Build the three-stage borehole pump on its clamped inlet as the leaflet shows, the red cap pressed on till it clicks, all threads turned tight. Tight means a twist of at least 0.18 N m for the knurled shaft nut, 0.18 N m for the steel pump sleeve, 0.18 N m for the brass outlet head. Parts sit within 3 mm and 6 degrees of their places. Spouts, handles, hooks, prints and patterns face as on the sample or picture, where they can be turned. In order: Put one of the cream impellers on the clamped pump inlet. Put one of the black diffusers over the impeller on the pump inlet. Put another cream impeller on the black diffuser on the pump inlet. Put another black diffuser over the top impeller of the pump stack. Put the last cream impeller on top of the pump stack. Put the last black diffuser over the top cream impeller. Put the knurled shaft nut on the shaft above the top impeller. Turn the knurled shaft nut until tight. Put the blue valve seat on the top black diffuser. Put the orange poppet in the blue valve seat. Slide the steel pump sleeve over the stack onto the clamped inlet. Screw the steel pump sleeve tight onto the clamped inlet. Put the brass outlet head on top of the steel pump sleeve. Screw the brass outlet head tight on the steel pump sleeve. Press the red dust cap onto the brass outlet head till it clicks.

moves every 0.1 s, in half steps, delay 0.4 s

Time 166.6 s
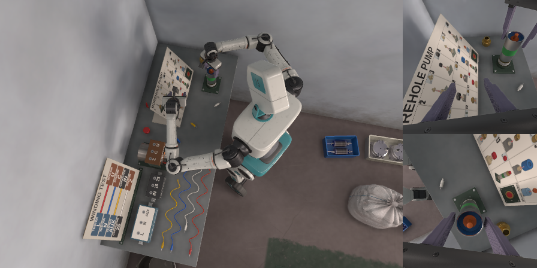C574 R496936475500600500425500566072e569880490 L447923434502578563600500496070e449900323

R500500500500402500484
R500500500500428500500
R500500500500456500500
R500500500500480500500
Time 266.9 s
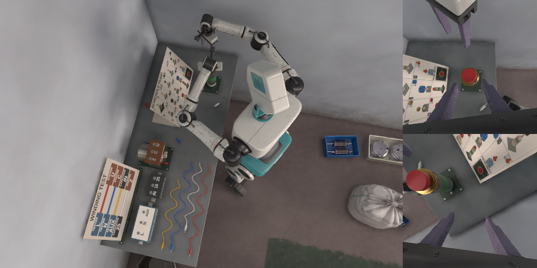C574 R491925510500600500437500577077e561869486 L496912467501592538600500497058e464882381

hold
hold
hold
hold
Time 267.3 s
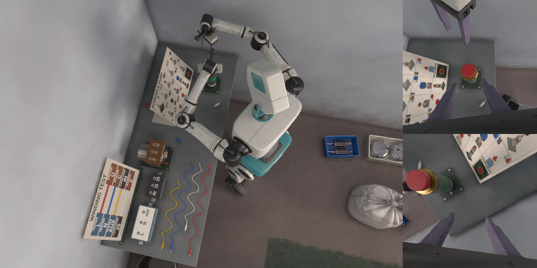C574 R491925510500600500437500577077e561869486 L495911464501592538600500497058e462882378

hold
hold
hold
hold
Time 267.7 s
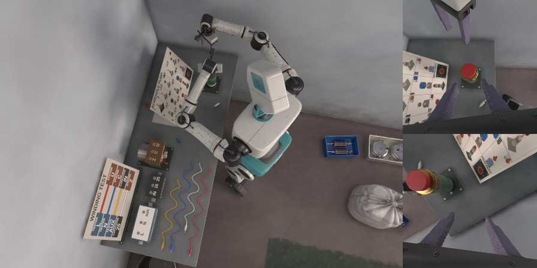C574 R491925510500600500437500577077e561869486 L495912464502593538600500497058e462882378

hold
hold
hold
hold
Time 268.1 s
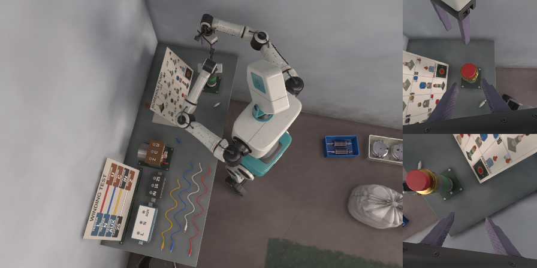C574 R491925510500600500437500577077e561869486 L495912464502593538600500497058e462882379

done
